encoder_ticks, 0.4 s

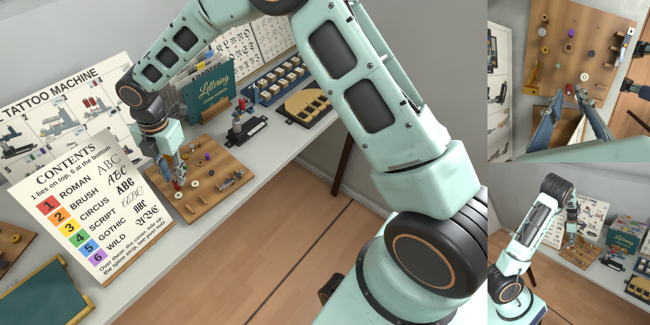R joints 11 47 27 91 -26 49 -87, 569 77 67, -1 0 -100, -91 -41 1, 29. Torso joints 399. Base. Camera 78 279 682, 48 -44 -76, -72 -69 -5
2168,2584,2356,3085,1749,2600,1052,29,399,0,0,2048

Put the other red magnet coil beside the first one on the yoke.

2162,2603,2346,3087,1740,2578,1060,29,399,0,0,2048
